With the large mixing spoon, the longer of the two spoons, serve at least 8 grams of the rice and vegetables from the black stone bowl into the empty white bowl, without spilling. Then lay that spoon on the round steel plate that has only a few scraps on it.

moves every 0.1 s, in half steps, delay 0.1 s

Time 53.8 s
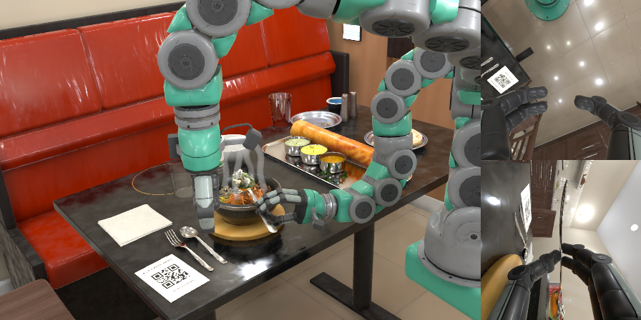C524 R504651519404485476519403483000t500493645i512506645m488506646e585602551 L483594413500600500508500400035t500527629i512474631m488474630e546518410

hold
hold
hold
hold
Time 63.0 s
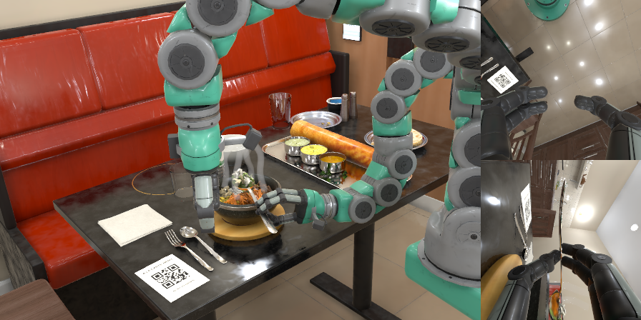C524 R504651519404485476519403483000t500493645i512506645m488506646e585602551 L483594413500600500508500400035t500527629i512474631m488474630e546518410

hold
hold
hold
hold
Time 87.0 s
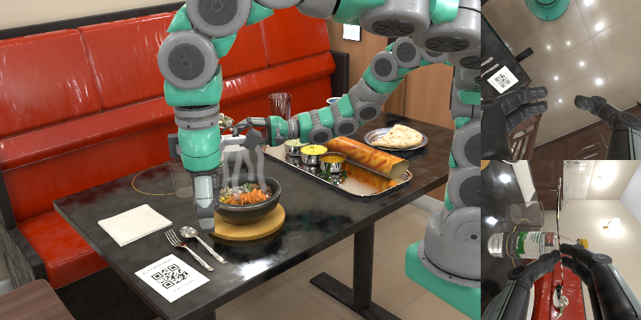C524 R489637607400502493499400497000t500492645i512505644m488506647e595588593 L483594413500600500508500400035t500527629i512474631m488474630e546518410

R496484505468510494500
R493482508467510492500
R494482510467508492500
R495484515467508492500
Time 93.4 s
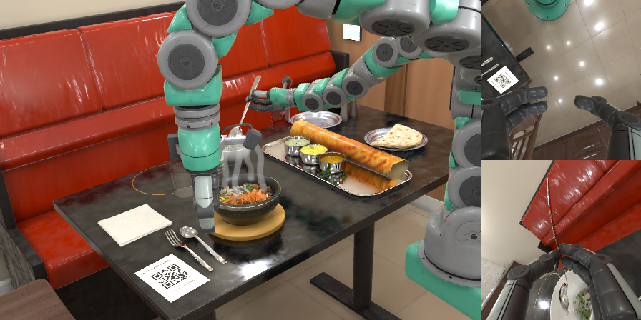C524 R500630665415517550545573552000t500493645i512504644m488508647e598581598 L483594413500600500508500400035t500527629i512474631m488474630e546518410

hold
Ri500480489m500481490
hold
hold
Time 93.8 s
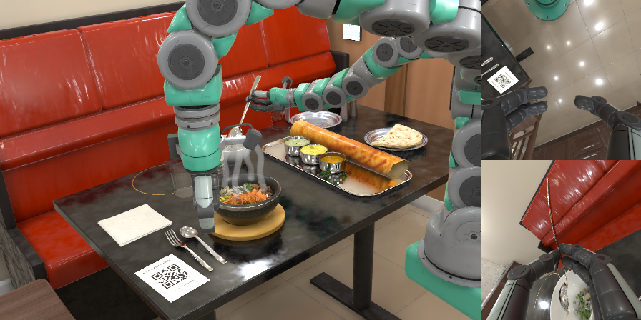C524 R500630665415517550545573552000t500493645i512505644m488508647e598581598 L483594413500600500508500400035t500527629i512474631m488474630e546518410

hold
hold
hold
hold
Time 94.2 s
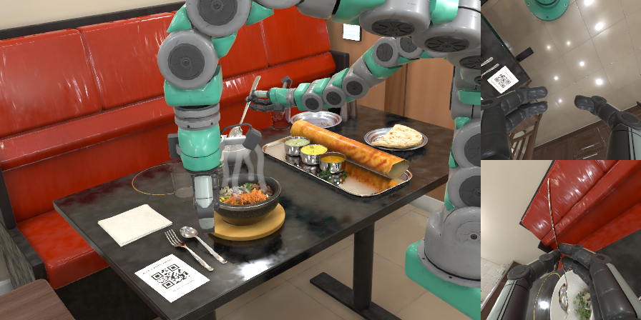C524 R500630665415517550545573552000t500493645i512505644m488508647e598581598 L483594413500600500508500400035t500527629i512474631m488474630e546518410

hold
hold
hold
hold
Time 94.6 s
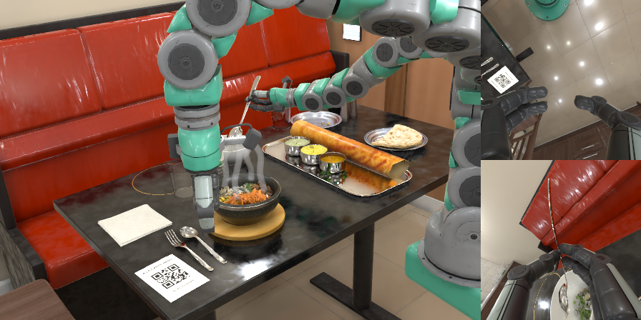C524 R500630665415517550545573552000t500493645i512505644m488508647e598581598 L483594413500600500508500400035t500527629i512474631m488474630e546518410

hold
hold
hold
hold
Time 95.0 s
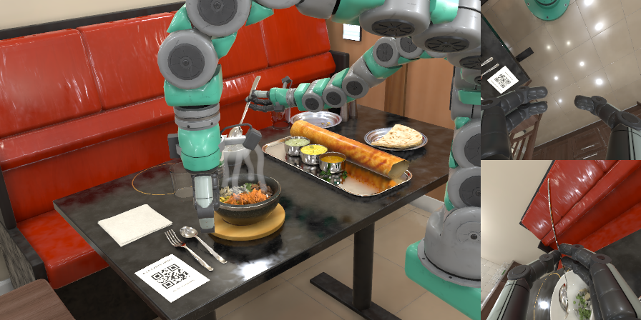C524 R500630665415517550545573552000t500493645i512505644m488508647e598581598 L483594413500600500508500400035t500527629i512474631m488474630e546518410

hold
hold
hold
hold
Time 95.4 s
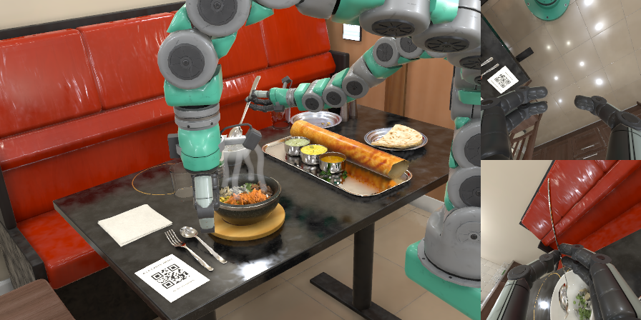C524 R500630665415517550545573552000t500493645i512505644m488508647e598581598 L483594413500600500508500400035t500527629i512474631m488474630e546518410

hold
hold
hold
hold
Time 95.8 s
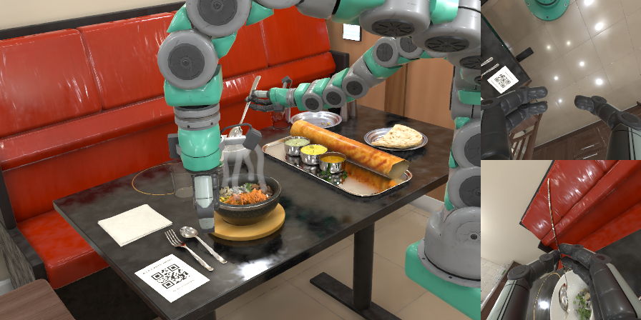C524 R500630665415517550545573552000t500493645i512505644m488508647e598581598 L483594413500600500508500400035t500527629i512474631m488474630e546518410

hold
hold
hold
hold
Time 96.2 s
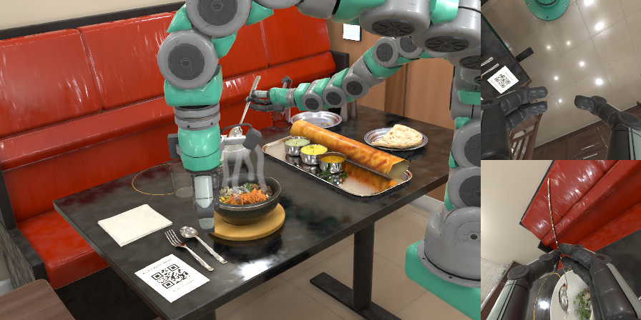C524 R500630665415517550545573552000t500493645i512505644m488508647e598581598 L483594413500600500508500400035t500527629i512474631m488474630e546518410

hold
hold
hold
hold
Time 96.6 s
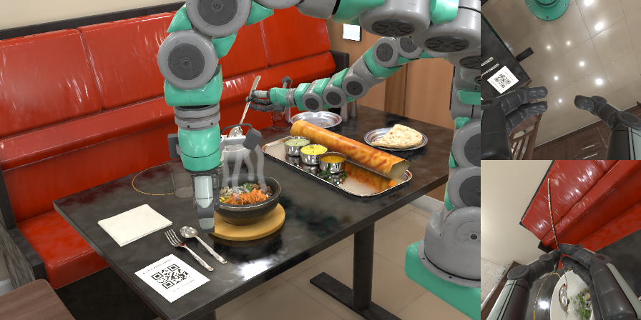C524 R500630665415517550545573552000t500493645i512505644m488508647e598581598 L483594413500600500508500400035t500527629i512474631m488474630e546518410

hold
hold
hold
hold
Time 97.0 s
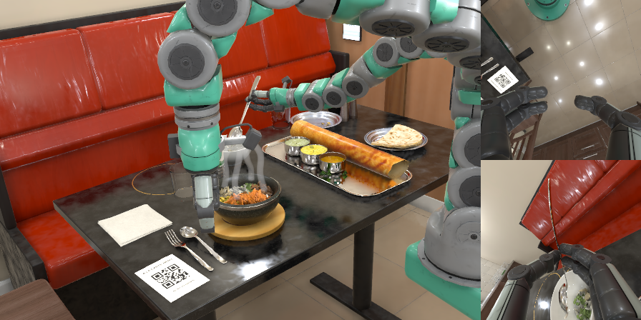C524 R500630665415517550545573552000t500493645i512505644m488508647e598581598 L483594413500600500508500400035t500527629i512474631m488474630e546518410

hold
hold
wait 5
R497494497504500498500
R494488495510498495500
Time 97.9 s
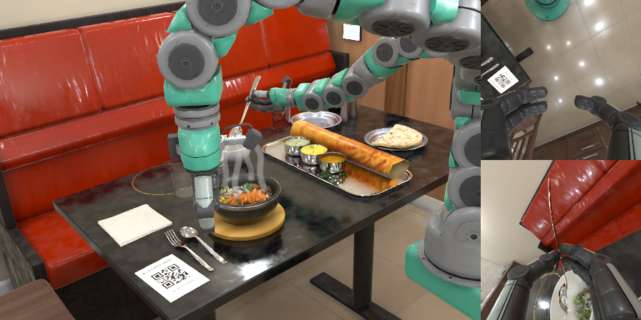C524 R500630665415517550545572553000t500493645i512505644m488508647e598580598 L483594413500600500508500400035t500527629i512474631m488474630e546518410

R489480491517494493500
R486472485523490491500
R483468480527490487500
R483466477530488487500
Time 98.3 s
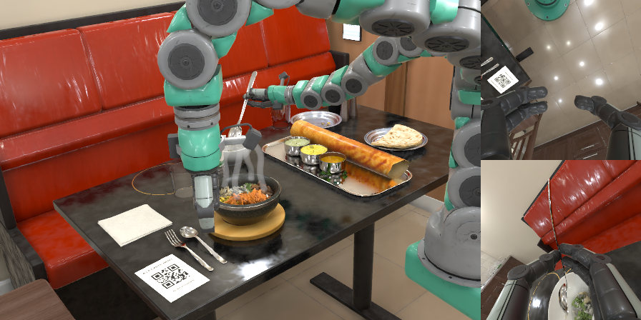C524 R498626663414515548546563563000t500493645i512505645m488508647e598579597 L483594413500600500508500400035t500527629i512474631m488474630e546518410

R480466474532488485500
R481470473532488485500
R481472470532488485500
R482476471530488487500
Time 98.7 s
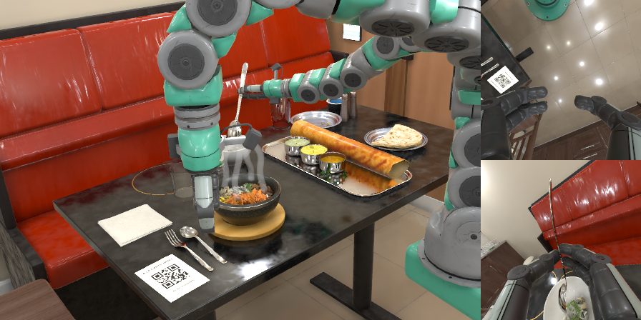C524 R494619657411514544546541579000t500493645i512505645m488508647e597574595 L483594413500600500508500400035t500527629i512474631m488474630e546518410

R481478467532488485500
R479480466532488485500
R480482465532488485500
R483484467532488485500
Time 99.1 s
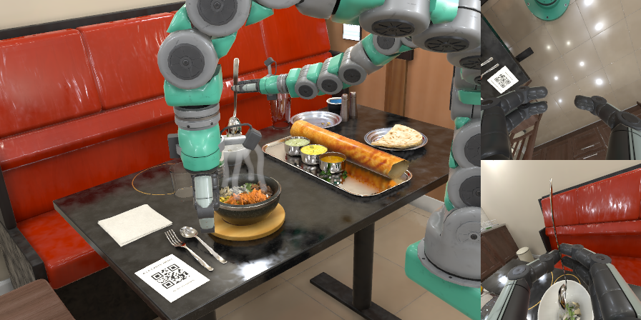C524 R489614649409514539541512591000t500493645i512505645m488507647e595569591 L483594413500600500508500400035t500527629i512474631m488474630e546518410

R483486464530488487500
R483488464532488488500
R485490463533488486500
R486492464532488485500
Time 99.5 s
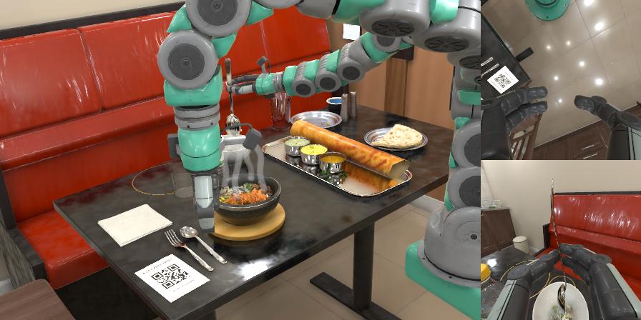C524 R485611642407514534532486594000t500493645i512505645m488507647e594567587 L483594413500600500508500400035t500527629i512474631m488474630e546518410

R485494463532488485500
R485496463532486485500
R487498463532486485500
R490502462530488487500
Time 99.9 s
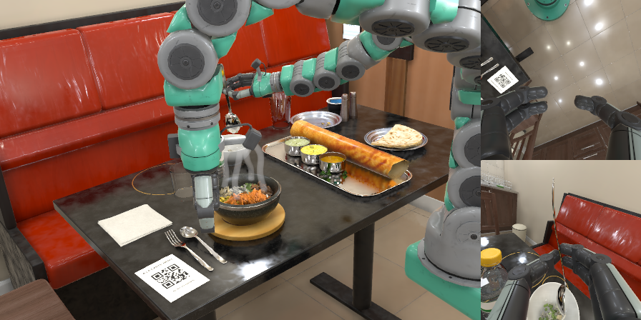C524 R482610633406517529521460589000t500493645i512505645m488507647e592564583 L483594413500600500508500400035t500527629i512474631m488474630e546518410

R500504463530486489500
R512504462531484492500
R524504463531482495500
R534506464531478498500
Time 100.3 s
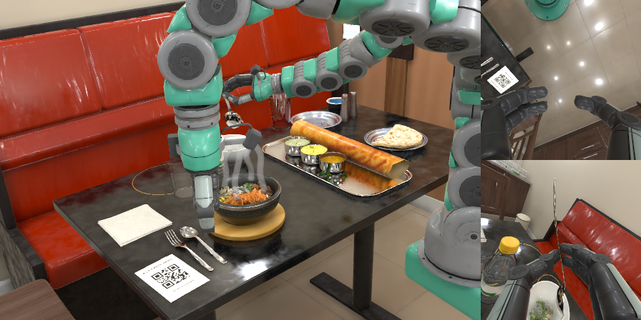C524 R483611625404517524508439579000t500493645i512505645m488507647e594562581 L483594413500600500508500400035t500527629i512474631m488474630e546518410

R540502466530476499500e532492515
R540502466530476499500e532492515
R542508467530478499500e529496515
R540508469528476501500
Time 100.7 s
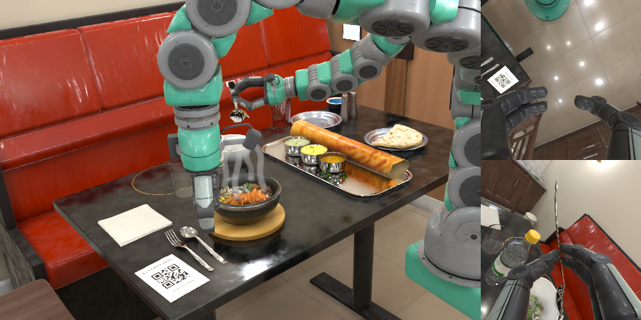C524 R491611618402514513498424565000t500493645i512505645m488507647e599560582 L483594413500600500508500400035t500527629i512474631m488474630e546518410

R544510474528476501500
R544512474530476499500
R544512477530476499500
R545508476530476502500
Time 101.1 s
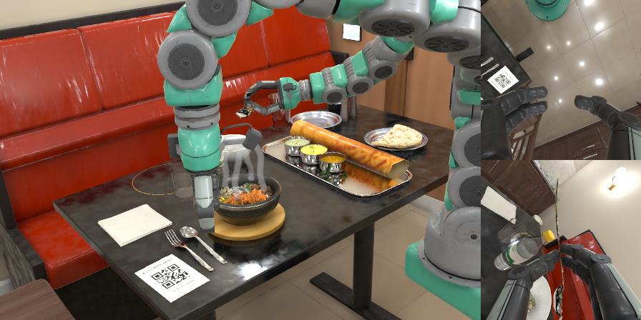C524 R500613611401512500489412546000t500493645i512505645m488507646e605560585 L483594413500600500508500400035t500527629i512474631m488474630e546518410

R552512468528476501500
R556512451523478501500
R557516431517480502500
R557514419511482502500
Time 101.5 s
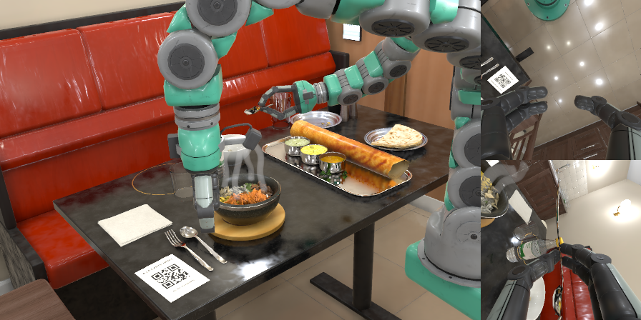C524 R513616601402512486485404523000t500492645i512505645m488506646e611558583 L483594413500600500508500400035t500527629i512474631m488474630e546518410

R556516411507484501500
R555512412507484501500
R556514411509482502500
R557516409509482502500
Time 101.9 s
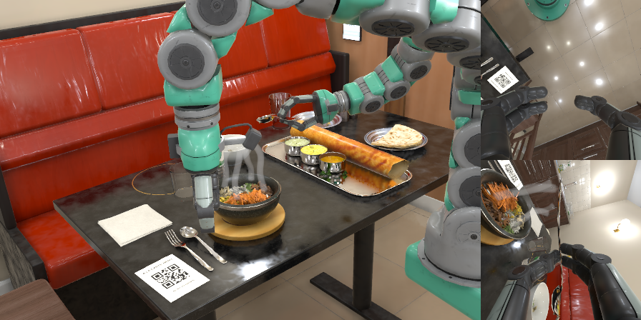C524 R526619583404513476483402514000t500492645i512505645m488506646e613556572 L483594413500600500508500400035t500527629i512474631m488474630e546518410

R557514409509484502500
R556514411507482501500
R552514413507478498500e506494460
R548512412508476494500e515480486
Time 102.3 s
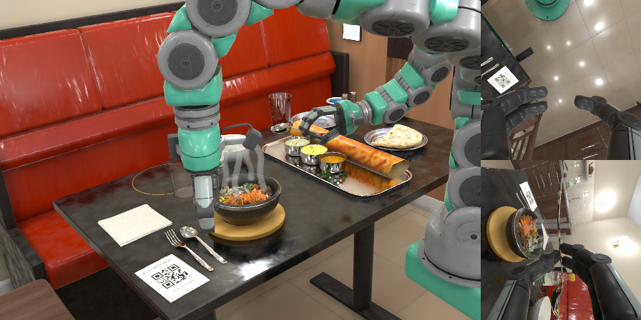C524 R537622565406513468484402507000t500492645i512506645m488506646e614556562 L483594413500600500508500400035t500527629i512474631m488474630e546518410

R542508412511472491500e516470488
R539506412510468488500e503474466
R536506412509468487500e495480445
R529510414509472487500e495478454
